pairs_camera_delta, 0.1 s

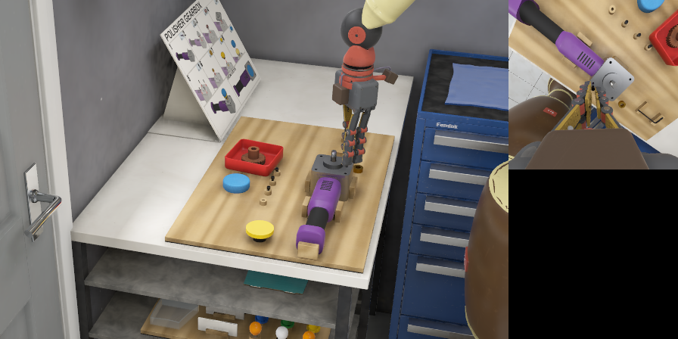R 203 -33 1797, -2 88 48, -45 -44 78, 7. Base. Camera 943, 2 -88 -48

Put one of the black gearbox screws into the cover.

position x=+0 y=+9 z=+4 grip=-7 | base forward=+0 left=+0 turn_left=+0.0
